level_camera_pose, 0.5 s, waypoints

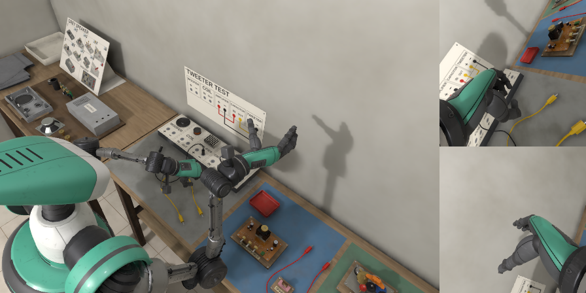R 142 603 638, 24 -12 96, 97 5 -23, 96, tips 15 -12 123, 21 106 124, 4 106 125, -13 107 122, -28 104 102. L -81 1018 756, 16 97 16, -96 19 -22, 16, tips 17 -25 106, 17 -69 108, 6 -44 74, -10 -40 66, -21 -39 59. Base. Camera 1940, 0 73 68, 100 -1 0
R536651409524488596597505477096t500500500i500500500m500500500r500500500l500500500 L480754439516597516404519478016t500500500i500500500m500500500r500500500l500500500 B500500500

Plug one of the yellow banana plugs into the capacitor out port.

L479772425515594470410500456016r500500499
